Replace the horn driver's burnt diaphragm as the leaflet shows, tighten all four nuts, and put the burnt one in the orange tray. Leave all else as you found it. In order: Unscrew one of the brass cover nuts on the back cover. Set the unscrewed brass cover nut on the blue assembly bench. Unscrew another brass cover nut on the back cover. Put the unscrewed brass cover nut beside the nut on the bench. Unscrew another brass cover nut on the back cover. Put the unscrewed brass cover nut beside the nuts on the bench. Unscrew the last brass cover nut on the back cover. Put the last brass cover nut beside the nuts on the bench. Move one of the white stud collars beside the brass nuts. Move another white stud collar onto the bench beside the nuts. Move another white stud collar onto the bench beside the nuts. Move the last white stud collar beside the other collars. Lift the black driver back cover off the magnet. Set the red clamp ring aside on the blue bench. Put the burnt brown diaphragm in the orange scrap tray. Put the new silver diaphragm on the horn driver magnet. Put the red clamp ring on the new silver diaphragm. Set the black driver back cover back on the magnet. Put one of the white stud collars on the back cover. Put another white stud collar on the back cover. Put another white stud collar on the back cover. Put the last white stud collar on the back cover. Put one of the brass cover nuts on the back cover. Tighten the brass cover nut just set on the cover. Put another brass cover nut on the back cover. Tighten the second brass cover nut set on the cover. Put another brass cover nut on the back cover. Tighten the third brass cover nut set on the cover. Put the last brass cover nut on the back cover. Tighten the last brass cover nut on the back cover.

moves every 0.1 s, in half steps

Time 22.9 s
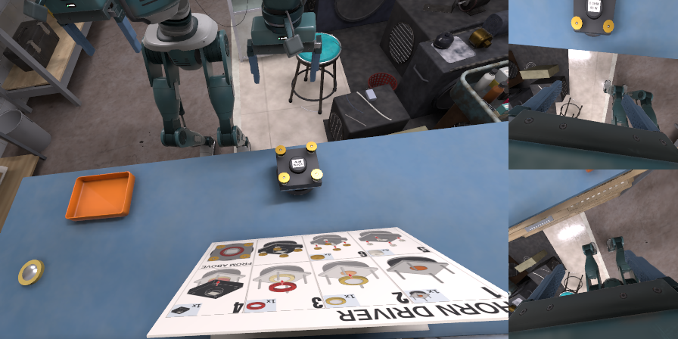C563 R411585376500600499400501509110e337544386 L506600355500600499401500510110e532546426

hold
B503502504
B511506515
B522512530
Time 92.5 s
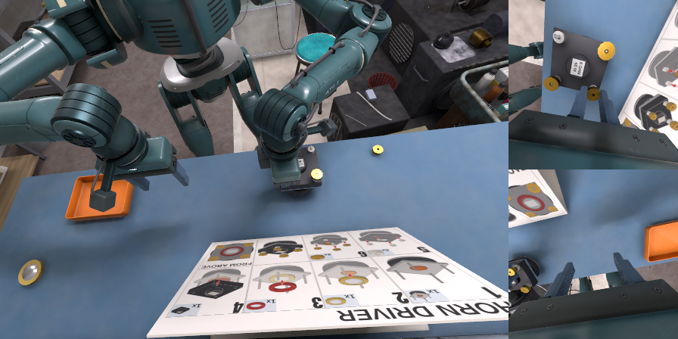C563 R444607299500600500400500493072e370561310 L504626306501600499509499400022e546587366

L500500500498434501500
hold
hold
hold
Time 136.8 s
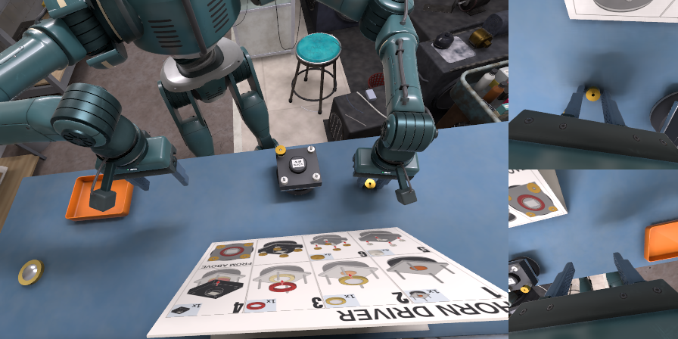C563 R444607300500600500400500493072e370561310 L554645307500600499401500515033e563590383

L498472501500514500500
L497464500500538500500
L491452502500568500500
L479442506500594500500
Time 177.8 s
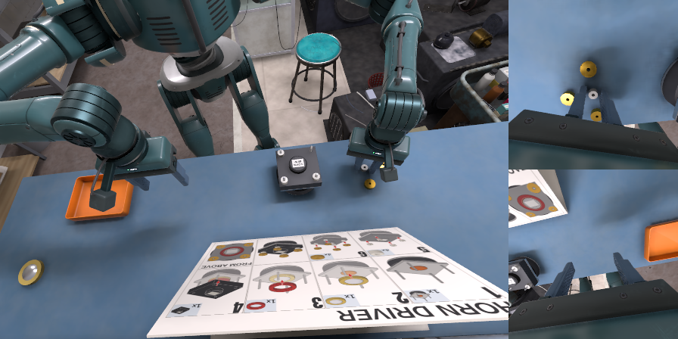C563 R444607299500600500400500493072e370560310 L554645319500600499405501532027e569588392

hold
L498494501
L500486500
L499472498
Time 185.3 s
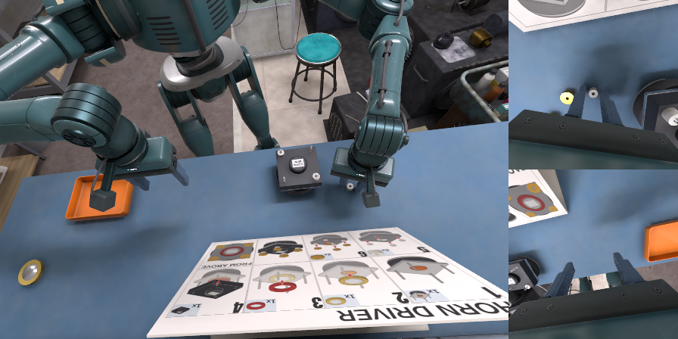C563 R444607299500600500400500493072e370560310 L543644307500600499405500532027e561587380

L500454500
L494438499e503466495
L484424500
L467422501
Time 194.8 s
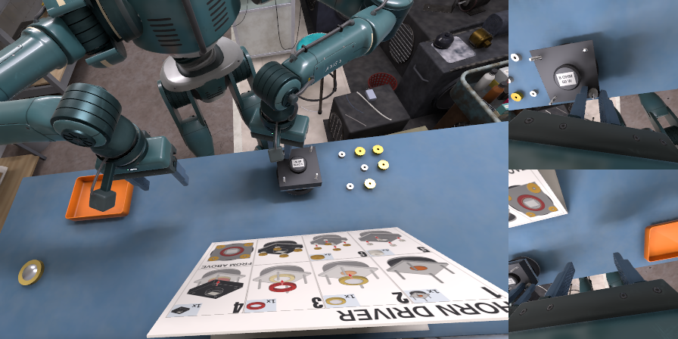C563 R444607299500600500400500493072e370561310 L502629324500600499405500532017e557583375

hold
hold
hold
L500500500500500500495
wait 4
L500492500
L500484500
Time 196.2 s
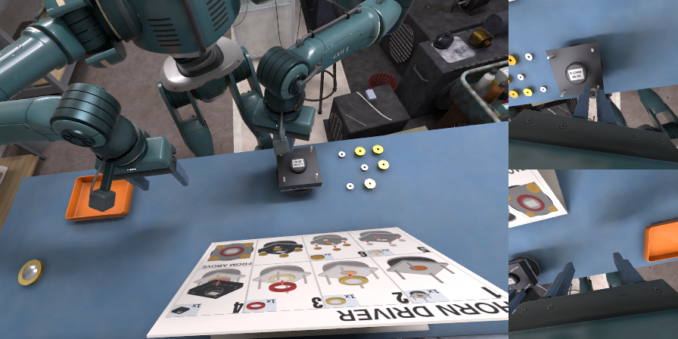C563 R444607299500600500400500493072e370561310 L505623324500600499405500532014e558580376

L590490487
L613496483e534486542
L620512483
L611532485
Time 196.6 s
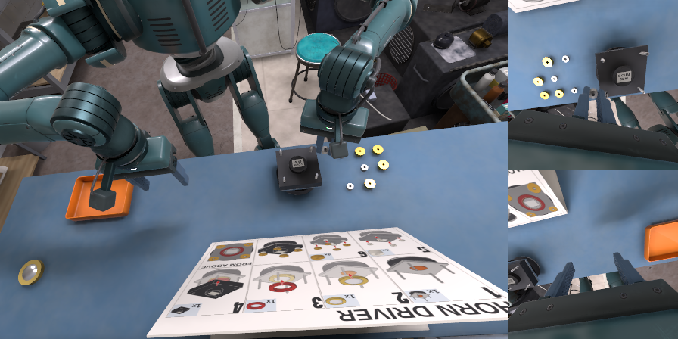C563 R444607300500600500400500493072e370561310 L530623320499600499405500532014e565578384

L591558488
L562576491
L535580495
L516568497
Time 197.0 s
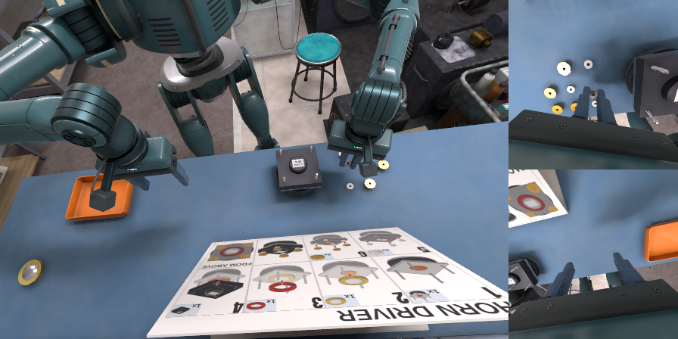C563 R444607299500600500400500493072e370561310 L542637318499600500405500532014e568585389

L504550499
L500534500
L500520500
L500508500
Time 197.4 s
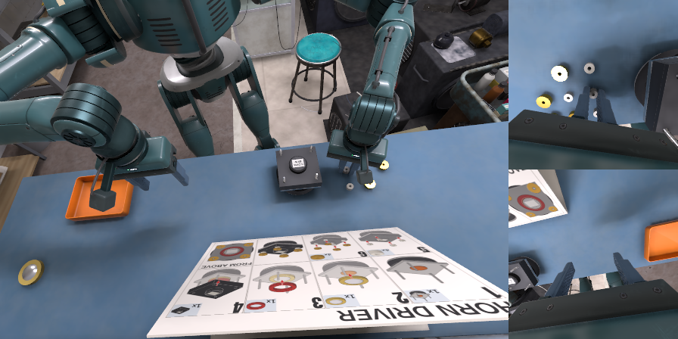C563 R444607299500600500400500493072e370561310 L543645318500600499405500532014e567588389

hold
L497502500
hold
hold
L500502500500500500513
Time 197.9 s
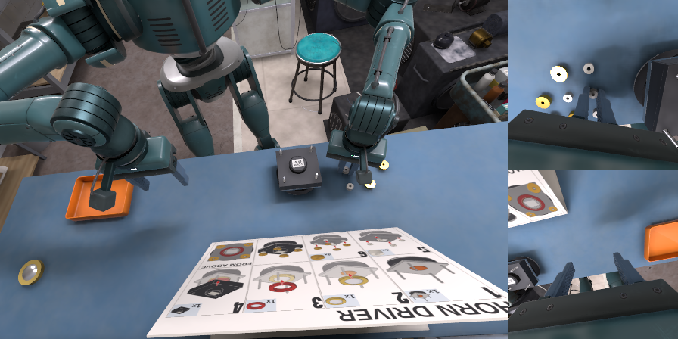C563 R444607300500600500400500493072e370561310 L542645318500600499405500532014e567588389

hold
hold
hold
L500498500
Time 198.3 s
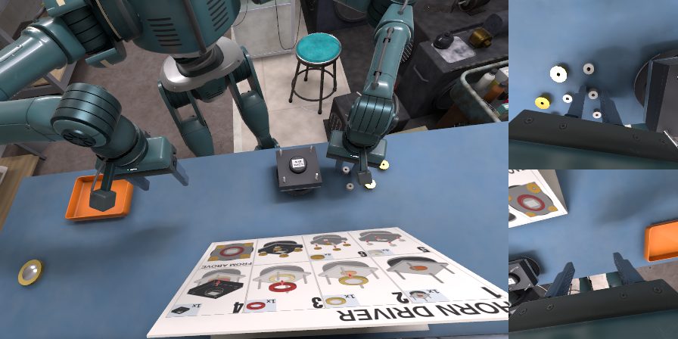C563 R444607300500600500400500493072e370561310 L542645318500600499405500532027e567588389

L500490500
L500478500500500500529
L500462500500496500500e502478496
L500448500500490500500e503470497
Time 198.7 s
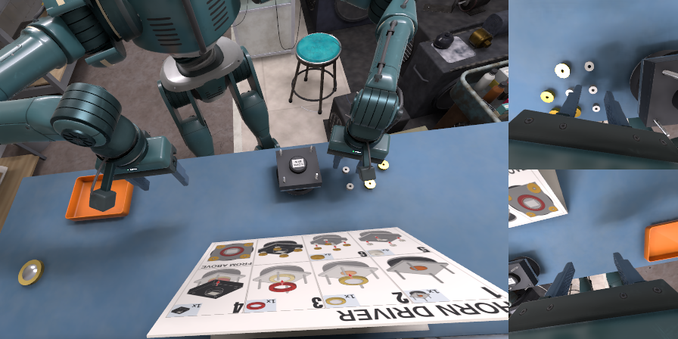C563 R444607299500600500400500493072e370561310 L542639318500600499405500530047e567586389

L496430498500486500500
L486420499501482502500
L465428498500480500500
L443446497502480499500
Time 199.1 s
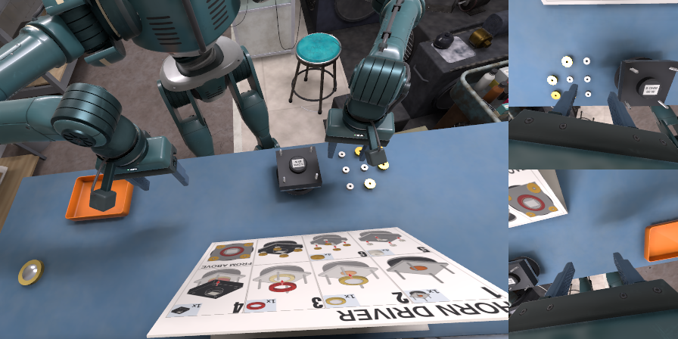C563 R444607300500600500400500493072e370560310 L537624318500600499401500517056e567580387

L422470493502482499500
L408490492500480500500
L411498492500480500500
L425502494500482500500e472498466
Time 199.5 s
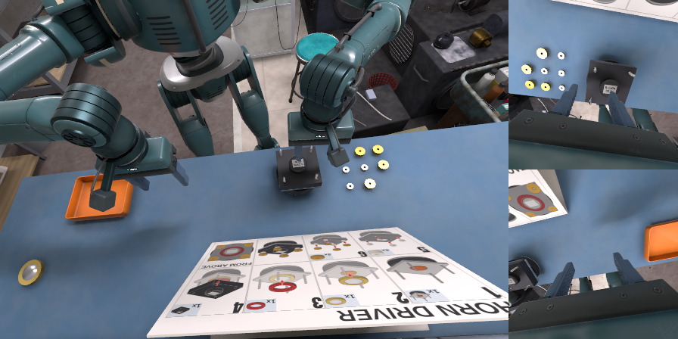C563 R444607299500600500400500493072e370560310 L519621316500600500400500503056e561579378

L448504496500484500500
L465504498501488502500
L482504499500494503500
L494504499498498501500
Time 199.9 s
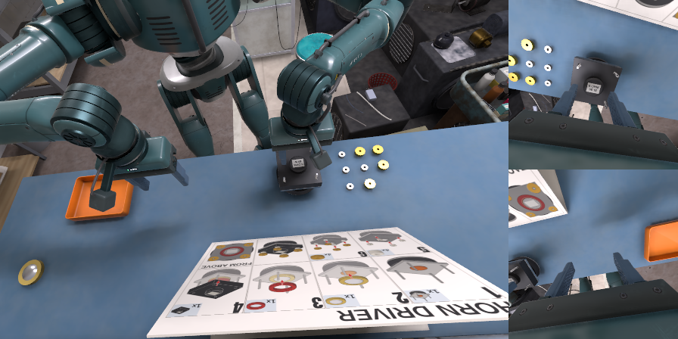C563 R444607299500600500400500493072e370560310 L512622316500600500400500495056e557579375

hold
hold
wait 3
L500514500500498500500
L499530498
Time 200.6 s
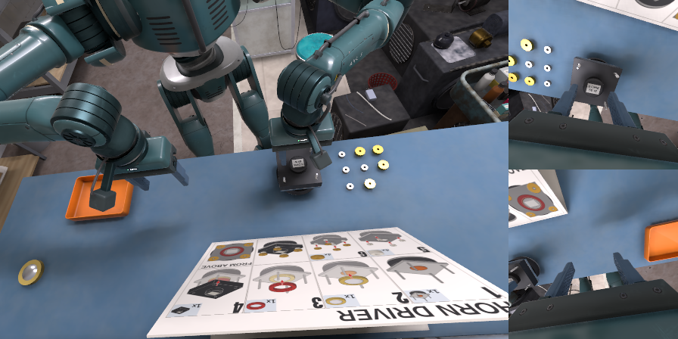C563 R444607300500600500400500493072e370560310 L512623316500600499400500494056e558580375

L500532500
L500524500
L500514500
L500508500
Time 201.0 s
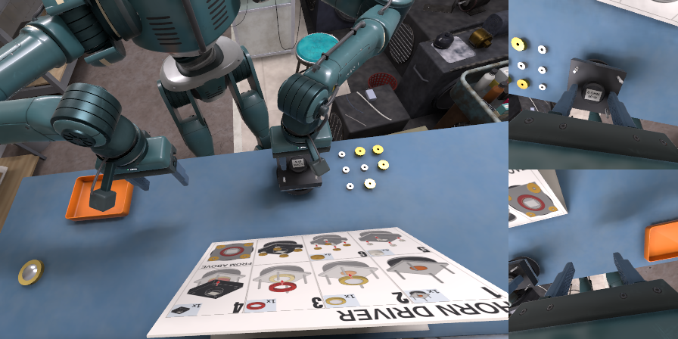C563 R444607299500600500400500493072e370560310 L512629316500600499400500494056e557582375

L500504500
hold
hold
L500500500500500500469
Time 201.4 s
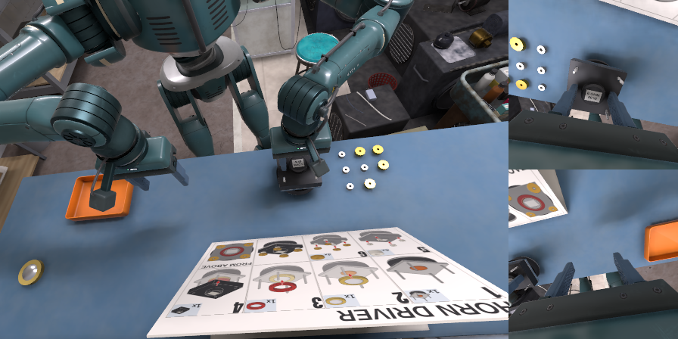C563 R444607299500600500400500493072e370560310 L512629316500600499400500494056e557583375

hold
hold
hold
hold
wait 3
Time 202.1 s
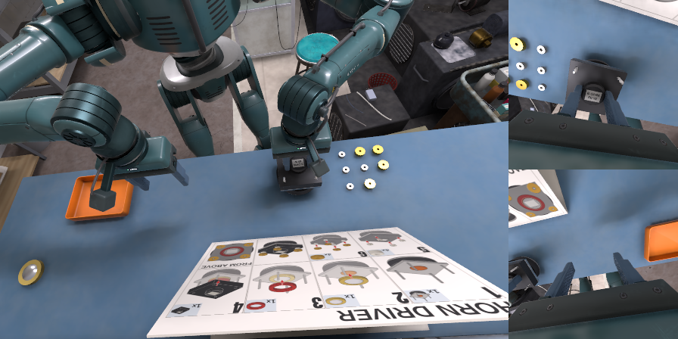C563 R444607299500600500400500493072e370560310 L512629316500600499400500494041e557583375

L500486500
R503500500 L500468500
R517502505 L500444500
R534506511 L503432500
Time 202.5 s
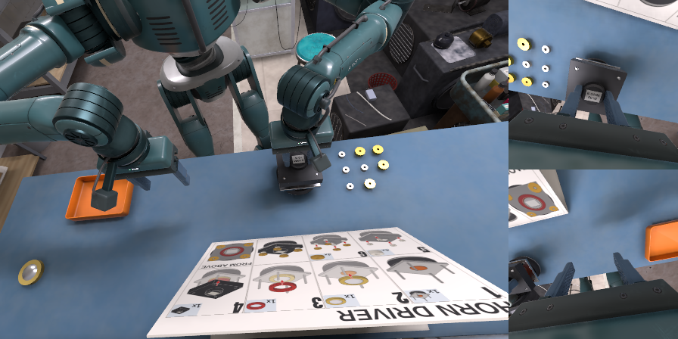C563 R446607300500600500400500493072e372560310 L512623316500600499400500494041e557580375

R562512516 L527448501
R590516522 L555474504
R609520527 L586490508e533486538
R620522531 L607494508
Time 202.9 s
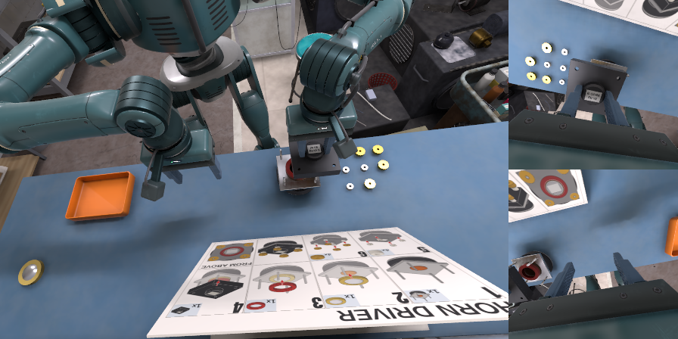C563 R460610303500600500400500493072e389561306 L520615316500600499400500494041e562576379

R623522531 L616496509
R625522530e623500511 L618498510502500499500
R622522530 L620500508
R619522530499502498500 L621500510
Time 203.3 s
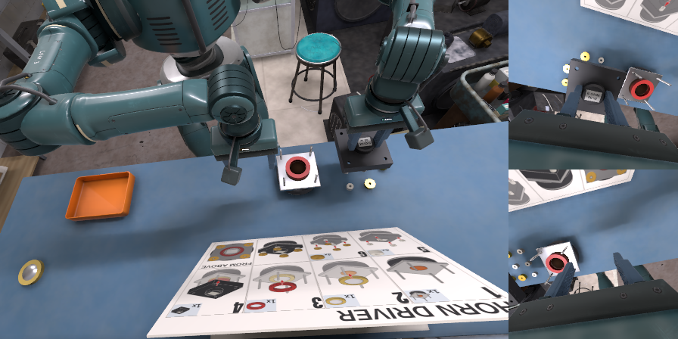C563 R491615311500600501400500493072e416561307 L549615318500600500400500494041e568575389

R604522527 L616500509
R584518522 L608502510
R558514515 L593502507
R538512508 L576504505e505488509
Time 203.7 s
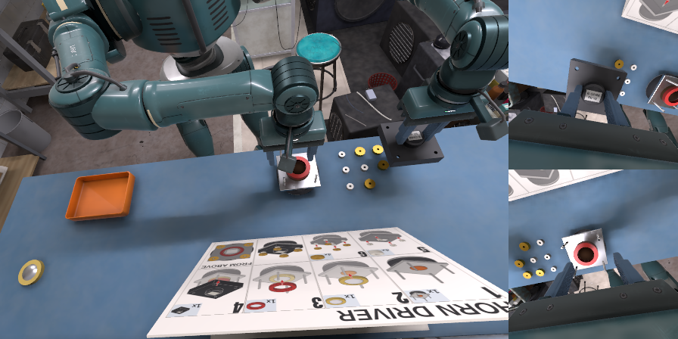C563 R508619315499600501400499494072e434564314 L570615320500600500400500494041e571575393

R520508502 L552504504e501492502
R507504499 L532504502e500502500
L514504501500500500500e500504500
Le500500500
